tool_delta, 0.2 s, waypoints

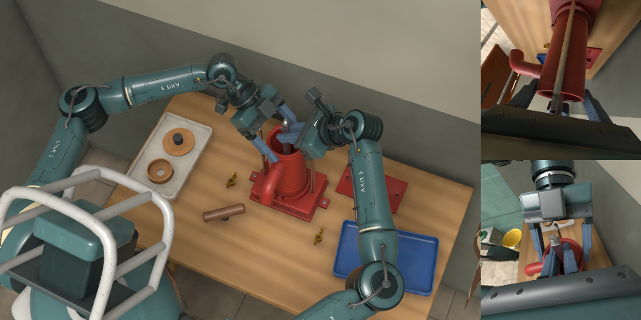R -14 1274 800, -70 62 35, 45 0 89, 12. L -18 1306 801, 57 71 -42, 59 0 81, 82. Base. Camera 1532, -7 86 50, 100 9 0

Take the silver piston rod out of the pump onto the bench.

R503500497500500500488 L500500500500500500490 B500500500
